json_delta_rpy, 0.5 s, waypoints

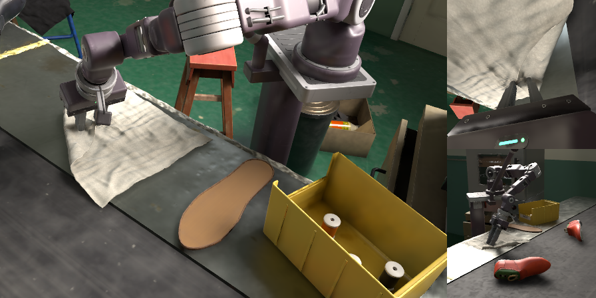R -24 -434 799, -46 -10 -88, 29 -96 -4, 28. Camera 756 -446 1380, -71 29 -64, 29 95 11

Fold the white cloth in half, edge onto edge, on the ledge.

{"arm": {"position": {"x": 2.1, "y": -7.2, "z": -1.0}, "rotation": {"roll": 1.6, "pitch": 0.3, "yaw": 0.0}, "grip": 0.09}}
